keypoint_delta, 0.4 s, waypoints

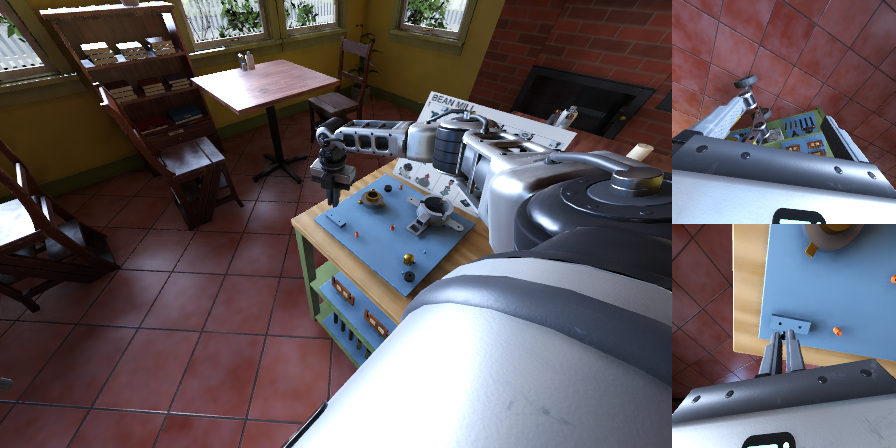R -8 481 540, 0 100 0, 92 0 -39, 7. L -392 340 -3, 0 100 0, -20 0 98, 110. Base. Head -42 47. Camera 1344, 0 73 68, 100 0 0

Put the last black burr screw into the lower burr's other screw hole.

R573387481506499496493499502 L500500500 B500500500
